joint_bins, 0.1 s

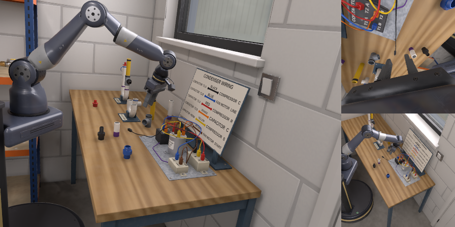R joints 64 50 60 10 87 30, 313 -440 179, 4 33 -94, -99 12 0, 37. Torso joints 500. Base. Camera -786 -927 517, 90 31 -30, 36 -93 12

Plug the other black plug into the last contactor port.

129 129 135 140 127 135 92 128 128 128 128
